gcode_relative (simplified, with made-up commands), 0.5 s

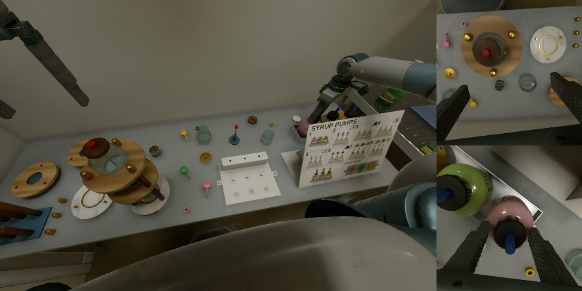R 533 -631 941, 0 0 -100, -39 92 0, 62. L 455 257 1281, 0 0 -100, 0 100 0, 128. Base. Head -15 55. Camera 124 -20 1491, 55 -15 -82, -26 -97 0

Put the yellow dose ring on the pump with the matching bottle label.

T1 G91 G1 X18.6 Y23.8 Z55.5 A0.1 B-0.1 C1.4 S49.2
T2 G91 G1 X-0.4 Y-0.1 Z0.1
